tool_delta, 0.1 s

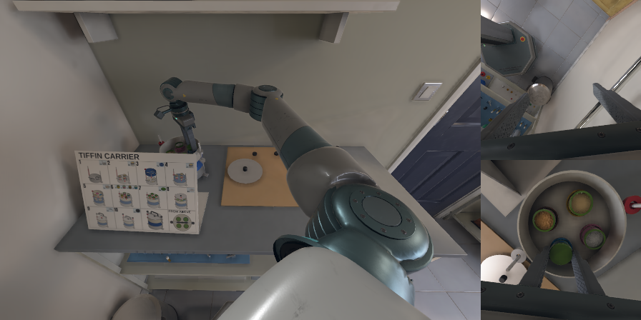R -232 451 618, 5 100 4, -62 0 78, 45. L -497 270 -367, 0 100 0, -71 0 -70, 128. Base. Head -45 41. Camera 1462, 0 66 75, 100 0 0

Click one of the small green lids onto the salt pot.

R498501494500500500490 L498499499500500500500 B500500500
